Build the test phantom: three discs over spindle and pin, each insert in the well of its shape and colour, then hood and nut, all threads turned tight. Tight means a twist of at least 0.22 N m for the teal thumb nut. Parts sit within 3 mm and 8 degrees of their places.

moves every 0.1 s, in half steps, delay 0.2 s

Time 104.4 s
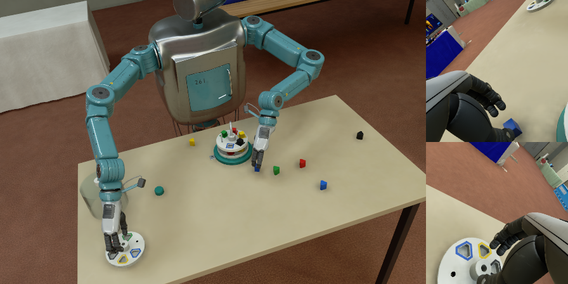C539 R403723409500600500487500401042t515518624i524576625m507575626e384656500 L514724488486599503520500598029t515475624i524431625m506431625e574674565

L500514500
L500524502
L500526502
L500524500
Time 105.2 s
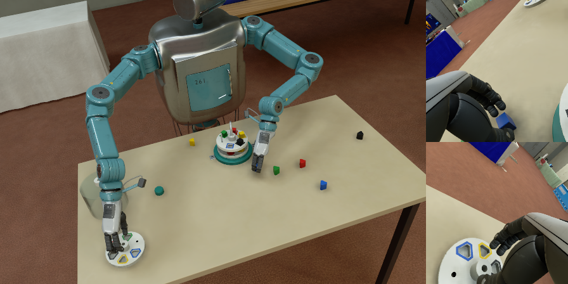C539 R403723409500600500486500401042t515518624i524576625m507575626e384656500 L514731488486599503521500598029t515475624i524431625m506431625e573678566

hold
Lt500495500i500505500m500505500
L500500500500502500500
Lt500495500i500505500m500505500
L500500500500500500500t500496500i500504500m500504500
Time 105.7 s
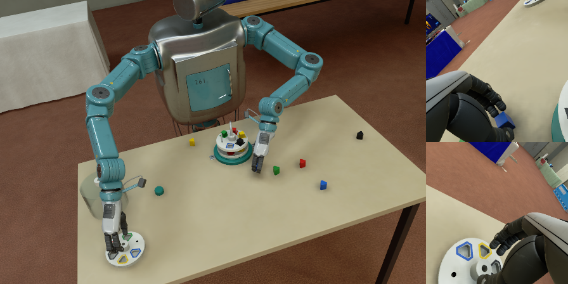C539 R403723409500600500486500401042t515518624i524576625m507575626e384656500 L514731488486599503521500598022t515472624i524435625m506435625e573678566

Lt500498500i500502500m500501500
Lt501493498i499504499m500504499
Lt501487496i499506498m500506498
Lt501486495i499507497m500507497
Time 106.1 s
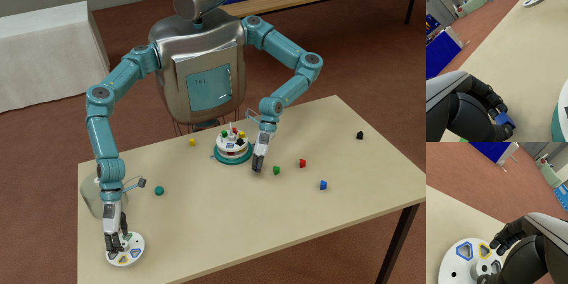C539 R403723409500600500486500401042t515518624i524576625m507575626e384656500 L514731488486599503521500598016t515469624i524438625m506438625e573678566

Lt501486496i499508498m500507497
L500498500t501487496
L500486500500502500500
L500472500500506500500
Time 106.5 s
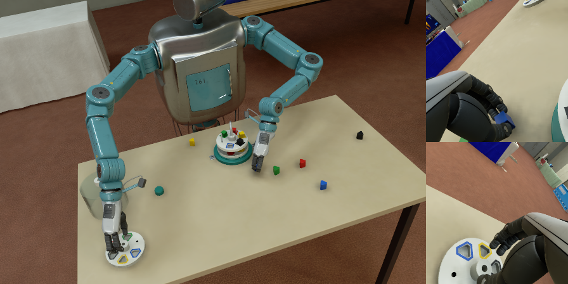C539 R403723409500600500486500401042t515518624i524576625m507575626e384656500 L514731488486599503521500598014t515467624i524439625m507439625e573678566

L498466500500518500500t501489497i499506498m499506498
L496466500500530500500t501490497m499505498
L496468502500536500500t501491497i499505498
L494466504500538500500m500504498
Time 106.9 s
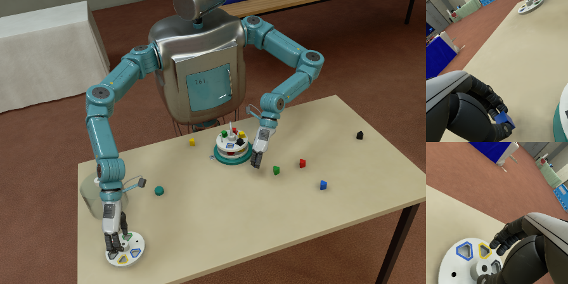C539 R403723409500600500486500401042t515518624i524576625m507575626e384656500 L513725488487599505533500594014t515467624i524439625m506439625e574674565

L488468508500538500500t501491498
L484470510500538500500t501489497m500505498
L482474512500538500500t501487496i499506498e492484488
L482474514500538500500
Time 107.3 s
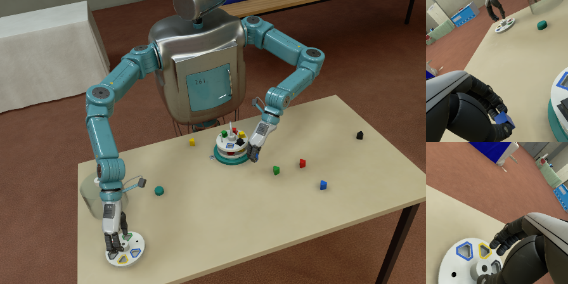C539 R403723409500600500486500401042t515518624i524576625m507575626e384656500 L511718490489599508558500582014t515468624i523439625m506439625e573671563

L480478516500538500500t501488496
L478480518500538500500t501489497
L476484518502538500500
L474486520502536500500
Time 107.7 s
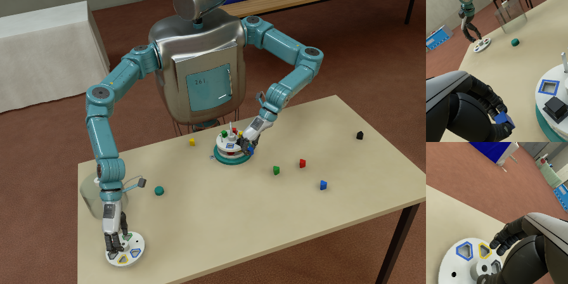C539 R403723409500600500486500401042t515518624i524576625m507575626e384656500 L507713493491599510578500563014t515467624i523439625m506439625e571669561

L474490520500536500500
L474492520500538500500
L472494519500538500500
L472494521500538500500
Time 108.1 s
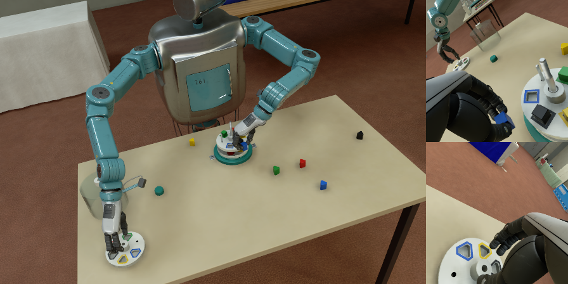C539 R403723409500600500486500401042t515518624i524576625m507575626e384656500 L501711497495599512592500539014t515467624i523439625m506439625e566669557

L472494521500538500500
L472494521502538500500
L472498521502538500500e468492479
L472500521500536500500
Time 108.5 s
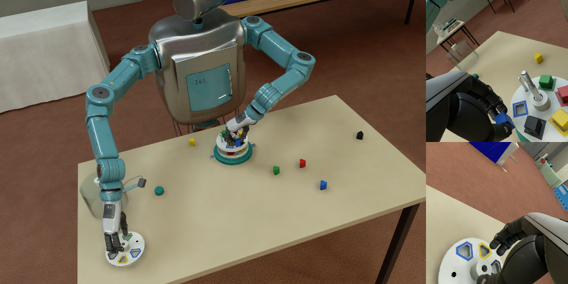C539 R403723409500600500486500401042t515518624i524576625m507575626e384656500 L496710502498599514599500512014t515467624i523439625m506439625e560670553

L474506520500536500500
L478512516500534498500
L486514512500528498500
L492514506500518500500
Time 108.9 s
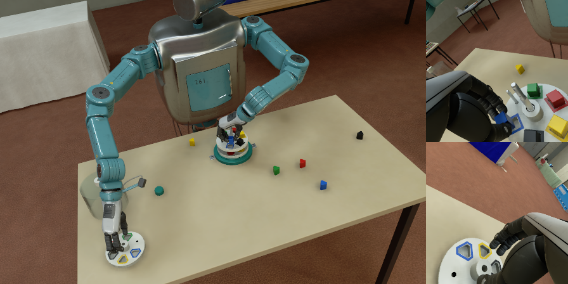C539 R403723409500600500486500401042t515518624i524576625m507575626e384656500 L490711506502599514599500486014t515467624i523439625m506439625e554669549

L498508502500510500500
L500504500
L500500500500500500500
hold
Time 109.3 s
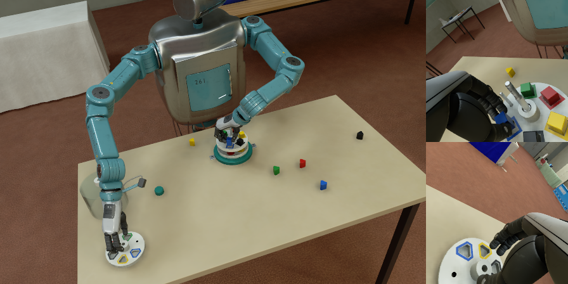C539 R403723409500600500486500401042t515518624i524576625m507575626e384656500 L489712507503599513597500477014t515467624i523439625m506439625e551670548

L500500500
R498508502 L502504500500498502500
R496516502 L502510500
R496524502 L502510498500498502500i500505499
R498528502 L502508498500498502500
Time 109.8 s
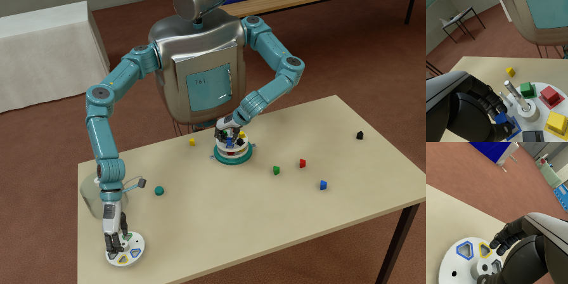C539 R403724409500600500486500401042t515518624i524576625m507575626e384657500 L489713507502599513597501478014t515467624i523439625m506439625e552671549

R500524502 L502510500
R500518500 L500512500t501490497
R500510500 L500512500t501491497
L500512500i499504498m500504498
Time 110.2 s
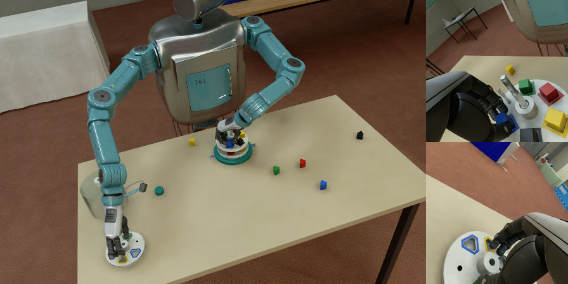C539 R403729409500600500486500401042t515518624i524576625m507575626e385659500 L490716507501599513598502479014t515467624i524439625m506439625e552672549

Lt501492498
Lt501491498i499504499
Lt501488497i499506499m499506498
Lt501486496i499507498
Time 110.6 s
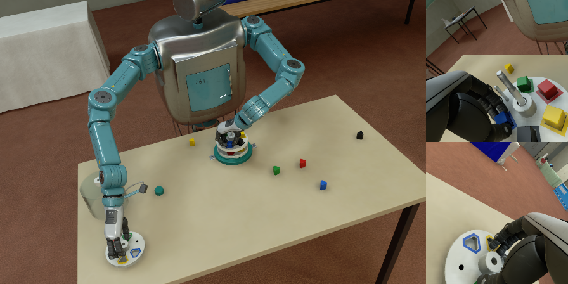C539 R403730409500600500486500401042t515518624i524576625m507575626e385660500 L490717507501599514598502479014t515467624i524439625m506439625e552673549

Rt500504500i500497500m500496500 Lt501490497i499505498m500505498
Rt500506500i500495500m500494500 Lt500497499i500502499m500502499
Ri500495500m500494500 Lt500501500i500499500m500499500
Rt500504500i500495500m500494500 Lt500501500i500498500m500498500
Rt500504500i500495500m500494500 L500498500t500502500i500498500m500498500
Rt500504500i500495500m500494500 L500484500t500502500i500497500m500498500
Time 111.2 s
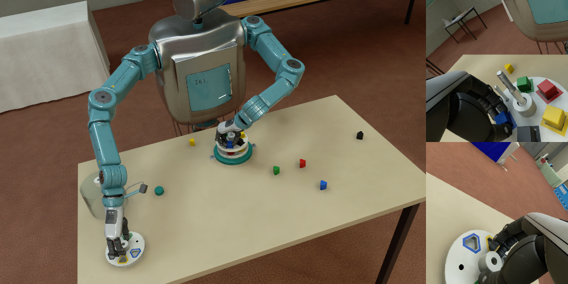C539 R403730409500600500486500401032t516523624i524571625m507570626e385660500 L490717507501599513598502479016t515468624i524438625m506438625e552673549

Rt499500500i500495500m500499499 L504466500500496500500t500506500i500494500m500495500
Ri500495500 L520456494498484500500m500495500
Rt500506499i499498500m500496499 L540460489498474500500e546476519
Rt501517496i499495498m499491498 L562478485496466500500
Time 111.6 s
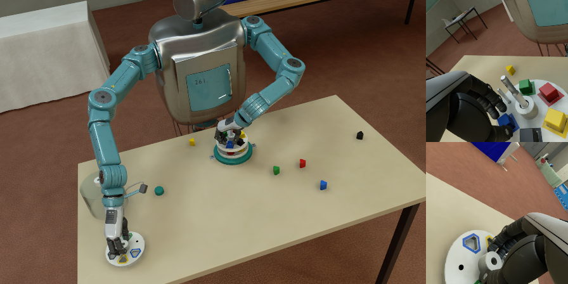C539 R403730409500600500486500401026t515524625i524565626m507566626e385659500 L490712506501599513598501481025t515473624i524433625m506434625e554671550

Rt502521494i499492497m499489496 L574498481496464500500
Ri499492497 L578512479496462500500
R500498500t502520494i499491497m500489496 L578518479496462500500
R500484500500494498500 L578522479496462500500
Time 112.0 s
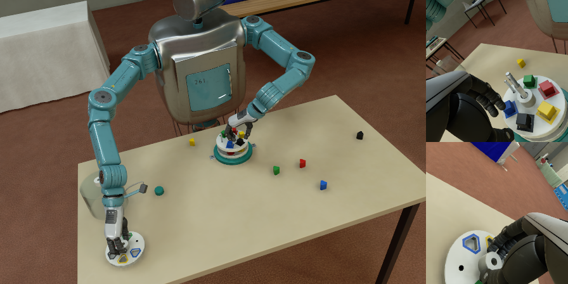C539 R403730409500600500486500401022t515527624i524564625m506564625e385659500 L504709503498599510600501505029t515475624i524431625m506431625e566669557

R504468504500488498500t501521494 L578524479496464498500
R514454516500478500500t502522493i498490497m499488495 L576524481496464498500
R523448528500468500500t502523493 L576524481496462496500e535500537
R531454541500462500500t502525491i498489496m499486494e454468521 L576524479496462496500e531498535
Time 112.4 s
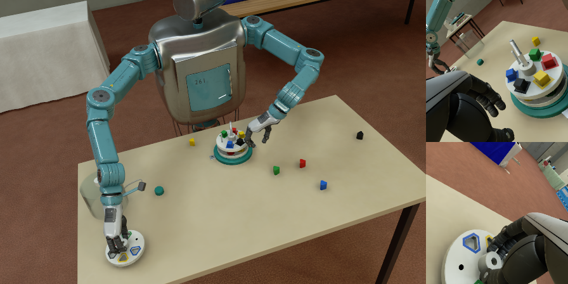C539 R403726410500600500492500400022t516527624i525564625m507564626e381657501 L520714498497600507595501532029t515475624i524431625m506431625e575672565

R539462547500460500500t502527491i498488496 L576524479496462496500e527500533
R543470551500460500500 L576524479496462496500
R545474553500460498500t502526491 L576524481496464496500
R545478555500460498500 L574524481496464496500
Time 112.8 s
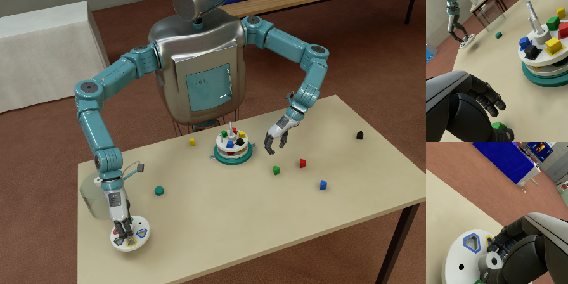C539 R409718417500600500516500401022t516527624i524564625m506564626e374652505 L534718494497600504584500554029t515475624i524431625m506431625e580671571

R545480555502460500500 L570522481496466496500
R545482555502460500500 L556518485496472498500
R545482553500460500500 L538512491498480498500
R545482553500460500500 L518506494
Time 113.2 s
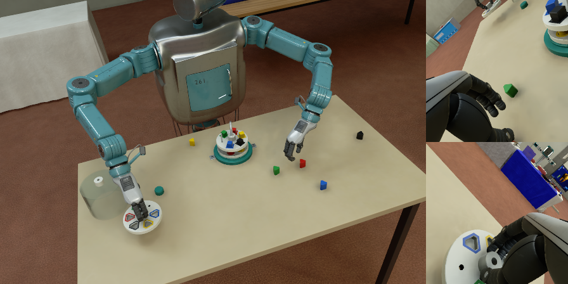C539 R420713430500600499547500412022t516527624i524564625m506564626e366651510 L552724490499600501565500576029t515475624i524431625m506431625e583673576

R545482555502460500500
R545482555502460498500e496490504 L500500500
R543482555502460498500e498492502
R543480553500460500500
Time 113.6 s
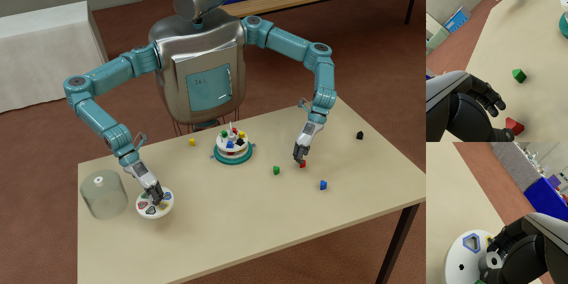C539 R429709441500600499571500429022t516527624i524564625m506564626e364650511 L555725489500600501560500580029t515475624i524431625m506431625e584673577

R545482553500460500500
R545482553500460500500
R545482555502460500500
R545480555502460500500
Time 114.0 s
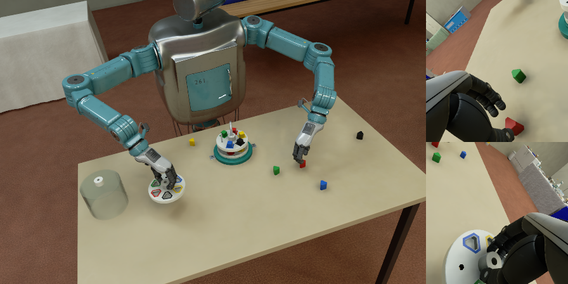C539 R439705452500600499588499453022t516527624i524564625m506564626e365650511 L555725489500600501560500580029t515475624i524431625m506431625e584673577

R545482555500460500500m499485493
R545482555500460500500e520490486
R545482553502460500500
R545480553500460500500
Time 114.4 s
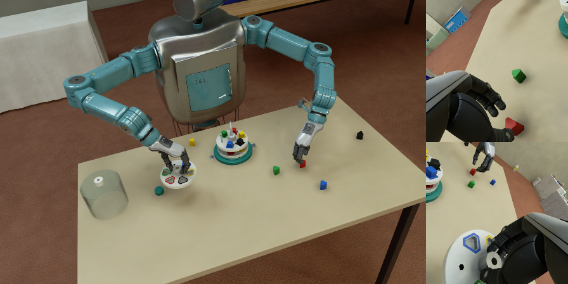C539 R448702464500600499598500480022t516527624i524564625m506564625e367649509 L555725489500600501560500580029t515475624i524431625m506431625e584673577

R545482555500462500500
R545482555500462500500
R545482553502460500500
R543482553502460500500e538488481
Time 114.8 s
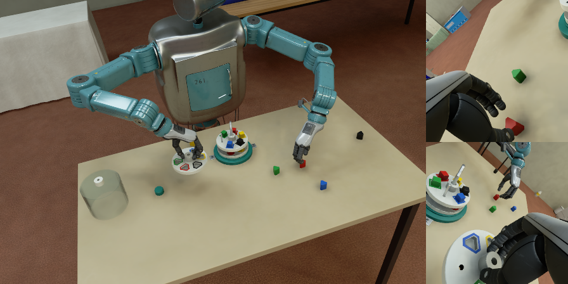C539 R457698476500600499600500509022t516527624i524564625m506564625e373648506 L555725489500600501560500580029t515475624i524431625m506431625e584673577

R545480553500460500500
R545480555500460500500
R545482555500460500500
R543482553500460500500
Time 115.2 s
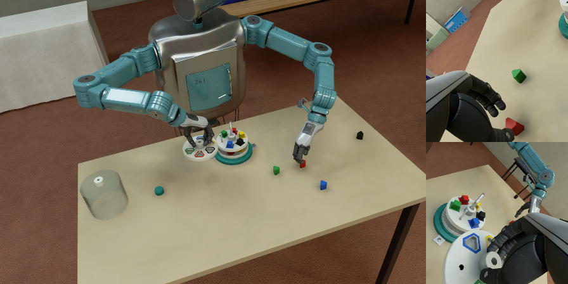C539 R467694487500600499593500538022t516527624i524564625m506564625e381646502 L555725489500600500560500580029t515475624i524431625m506431625e583673577

R543482553500462500500
R545482553502462500500e556488485
R545484555502460500500
R545484555500460500500
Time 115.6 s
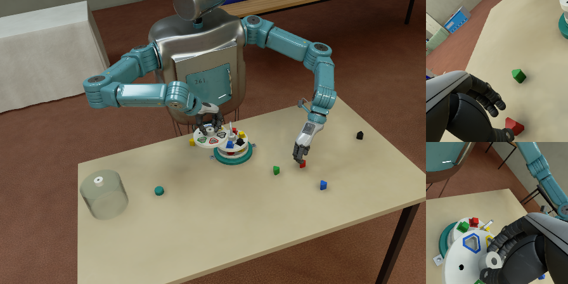C539 R476690498500600499578500563022t516527624i524564625m506564625e392644498 L555725489500600501560500580029t515475624i524431625m506431625e584673577

R545486555500460500500
R545490555500462500500
R543498551500464500500e566496497
R531508537500470500500
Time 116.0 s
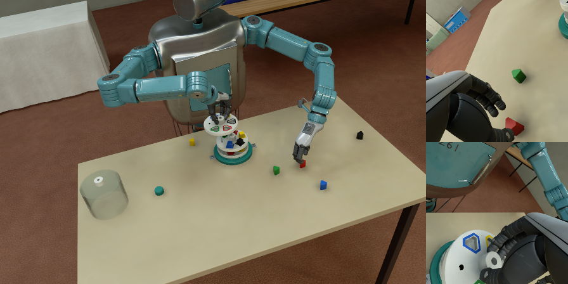C539 R486687510500600499556500583022t516527624i524564625m506564625e407644496 L555725489500600501560500580029t515475624i524431625m506431625e584673577

R518514520500480500500
R508512510500490498500
hold
hold
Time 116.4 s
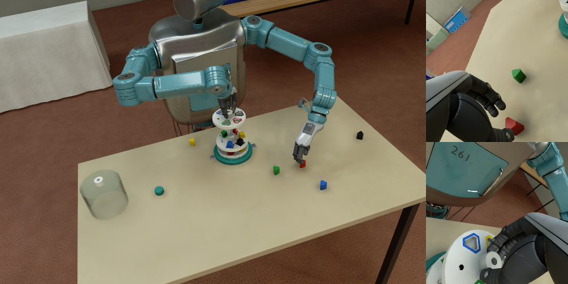C539 R491689516500600499540500592022t516527624i524564625m506564625e414644496 L555725489500600501560500580029t515475624i524431625m506431625e584673577

hold
R500500498
R500504498
R500506498
R500506498
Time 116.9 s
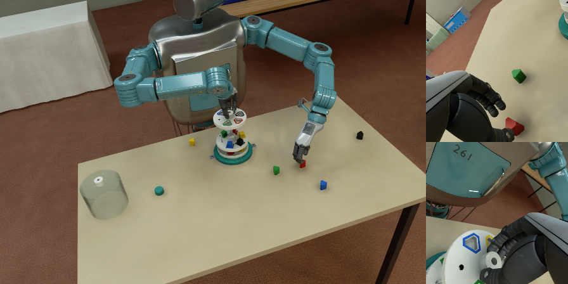C539 R492690517501600499539500592022t516527624i524564625m506564625e415645496 L555725489500600500560500580029t515475624i524431625m506431625e584673577

R500508500
R500514500
R500524500
R500532500500500498500
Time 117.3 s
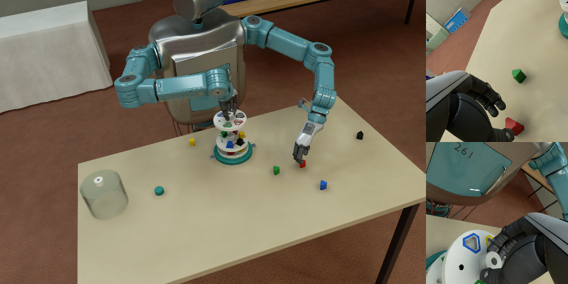C539 R492692517501600499539500592022t516527624i524564625m506564625e415646496 L555725489500600500560500580029t515475624i524431625m506431625e584673577

R500534500
R500532500e498508500
R500526500e500506500
R500520502
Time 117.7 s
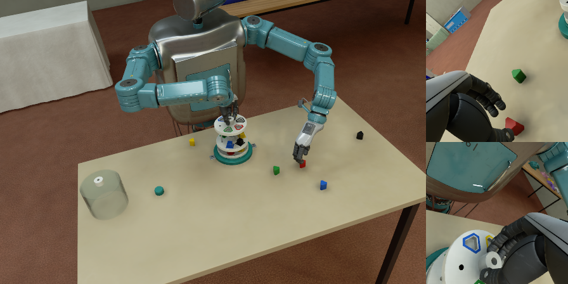C539 R492698516502600500539500592022t516527624i524564625m506564625e414650495 L555725489500600500560500580029t515475624i524431625m506431625e584673577

R500518500
R500514500
R500508500
hold
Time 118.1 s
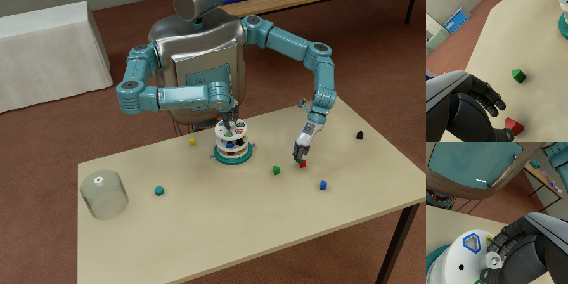C539 R492703517502600500539500592022t516527624i524564625m506564625e414651495 L555725489500600501560500580029t515475624i524431625m506431625e584673577

hold
hold
R500506500498502502500 L500506500
R500512500 L500514498498498500500
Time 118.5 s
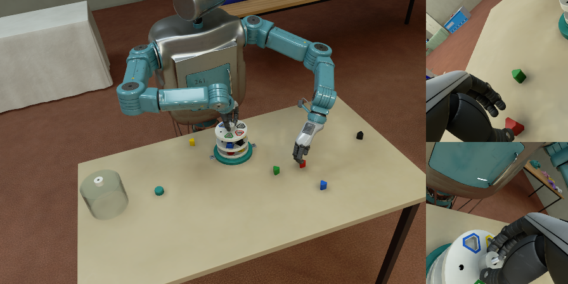C539 R492704517502600499539500592022t516527624i524564625m506564625e414652495 L555725489500600500560500580029t515475624i524431625m506431625e584673577

R500514500 L500522498
R500512500 L498526500
R500512500 L498524500
R500512500 L500518500
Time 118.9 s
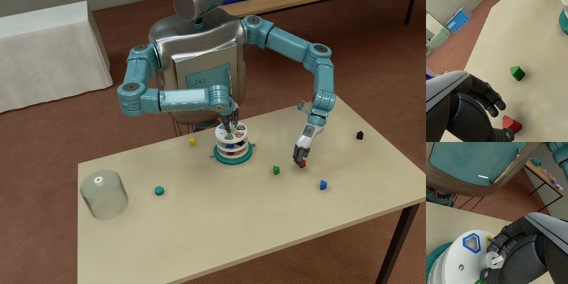C539 R492706517501600499540501592022t516527624i524564625m506564625e415653495 L555729489500600500559500580029t515475624i524431625m506431625e583675577

hold
L500504500
hold
L500500500
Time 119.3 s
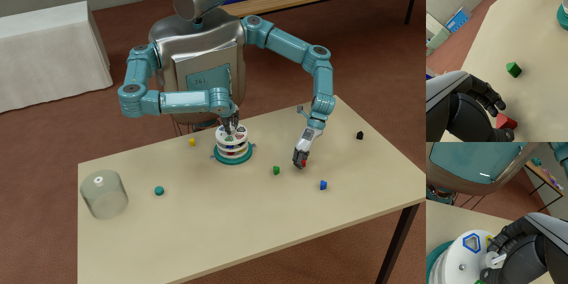C539 R492708517501600499540501592022t516527624i524564625m506564625e415654495 L555731489500600500559500580029t515475624i524431625m506431625e583676577

Rt501520494i498491497m500488495 Lt501498500i500502500m500502500
Rt500507498i499497499m500496498 Lt501496500i500504500m500504500
R500502500t500499500i500501500m500501500 Li500504500m500504500
Rt500499500i500501500 Lt500496500i500504500m500504500
Rt500499500i500502500m500501500 Lt500497500i500504500m500504500
Rt500498500i500502500m500502500 Lt500497500i500504500m500504500
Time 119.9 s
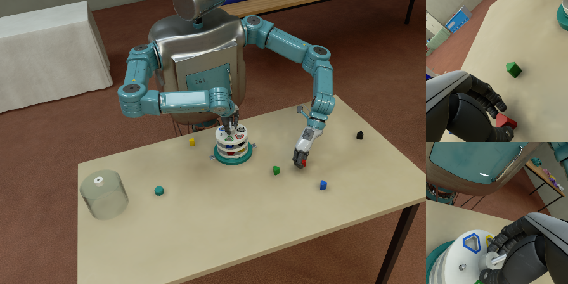C539 R492708517501600499540501592025t515525624i524565625m506565625e415654495 L555731489500600500559500580022t515472624i524435625m506435625e583676577

R500498500t500495500i500506500m500506500 Lt500497500i500503500
R500482500t500492500i500508500m500510500
R498462500500502500500t500495500i500507500m500508500 Lt500492498i499503499m500503499
R490440498500512500500m500504500e476460502 Lt501487496i499506498m500506497
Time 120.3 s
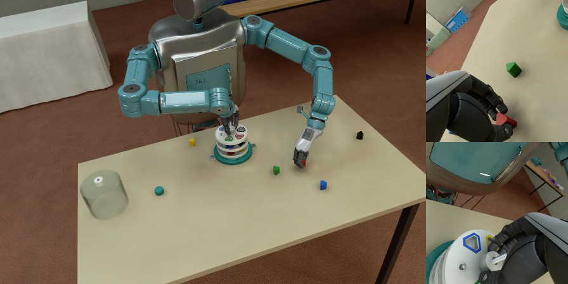C539 R492708517501600499540501592033t515522624i524570625m506570625e415653495 L555731489500600500559500580015t515469624i524439625m506439625e583676577

R480428494500524500500 L500498500t501487496
R458432483500534500500 L498484500500498500500t501487496i499507498m500507497
R438448477502536500500 L492466502500496500500i498508498
R425464471502538500500 L474448510500492500500e514472506
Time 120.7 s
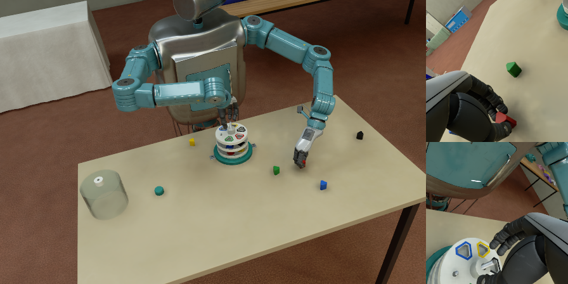C539 R489695516501600498550501586042t515518624i524575625m506576625e406645496 L555731489500600500559500581011t516465623i524440625m506440624e583676577

R419478468502538502500 L452438519500486500500t501489497e518464510
R419490470502536502500 L433442527500484500500t500491497i499506498m500505499
R423496473502532500500e409502534 L421450531500484500500t500492498i499505498m500504499
R438498477502526500500e431502531 L415456530502482500500t500494498i499504498m500503499
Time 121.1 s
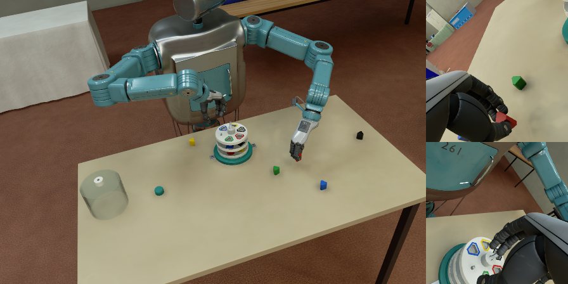C539 R475688510501600499570501571043t515518624i524575625m506576625e390643499 L550721491500600499554500584011t516466624i524440625m506441624e585671578

R458498483500518502500e454498523 L411460532502482502500t500495499i499503499m500502499
R480500492500510502500 L409464532500484502500t500496499
R494500496 L411468534500484502500
L409464532500482500500t500496499
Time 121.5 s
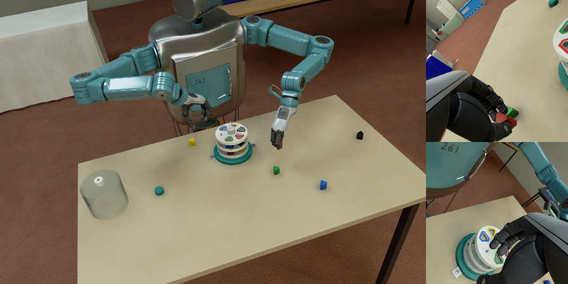C539 R461688505500600499583500556043t515518624i524575625m506576625e374644506 L530711498500600500542500591012t515466624i524440625m506441625e585666576

L409466534502482500500
L411474532502484500500i499503499
L417484530500484502500t500497499m500501500
L438498523500488502500
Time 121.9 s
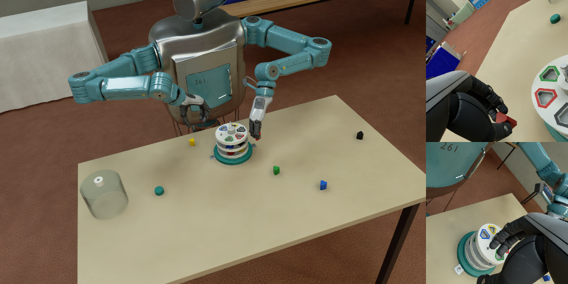C539 R461688505500600500583500555043t515518624i524575625m506576625e374644506 L513704504501600500532500595012t515467624i524440625m506441625e581664570

L462510515500492500500e474498476
L482510508
L496504502t500495499m500502499
hold
